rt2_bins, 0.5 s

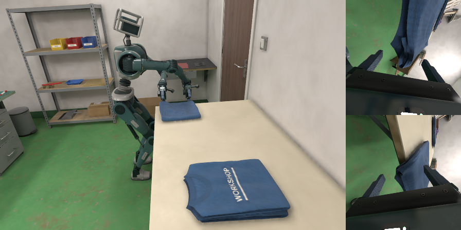R 479 -172 808, 0 -89 -46, -1 -46 89, 105. L 267 -174 810, -1 -89 -46, -2 -46 89, 105. Base. Camera 303 -1755 1467, 2 90 -44, 100 -5 -6

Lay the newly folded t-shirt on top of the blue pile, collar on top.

0 125 99 122 128 128 128 12 127 100 122 128 128 128 11 128 128 128
